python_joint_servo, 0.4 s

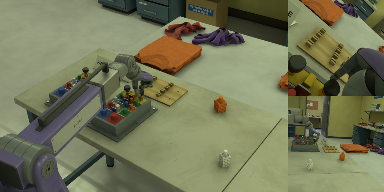R joints -31 91 93 -6 -56 12, 634 356 102, -2 0 -100, 93 37 -2, 7, tips 9 28 123, 21 66 123, 6 35 80, -8 30 75, -18 32 65. Torso joints 652. Base. Camera -58 -935 1115, 39 72 -58, 87 -50 -3
arm.servo_j([-0.548, 1.593, 0.093, -0.112, -0.971, 0.201])
arm.gripper.move(0.007)
arm.move_thumb(0.009, 0.028, 0.123)
arm.move_index(0.021, 0.066, 0.123)
arm.move_middle(0.006, 0.035, 0.080)
arm.move_ring(-0.008, 0.030, 0.075)
arm.move_little(-0.018, 0.032, 0.065)
torso.move(0.652)
base.move(0.000, 0.000, 0.000)

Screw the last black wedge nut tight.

arm.servo_j([-0.549, 1.593, 0.094, -0.113, -0.973, 0.203])
arm.gripper.move(0.012)
arm.move_thumb(0.015, 0.023, 0.122)
arm.move_index(0.015, 0.071, 0.123)
arm.move_little(-0.017, 0.032, 0.064)
